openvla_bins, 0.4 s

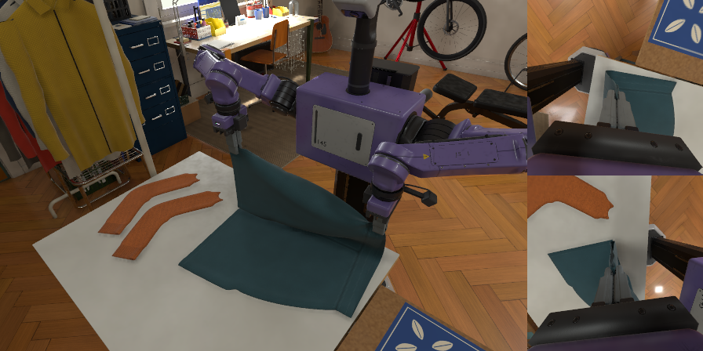R -82 -80 957, 9 77 63, 59 -55 59, 6. L 290 128 817, 12 74 66, -59 59 -55, 6. Base. Camera 1567, -5 -80 -60

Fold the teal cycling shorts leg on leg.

115 154 124 135 131 123 14 118 150 125 143 135 118 19 128 128 128
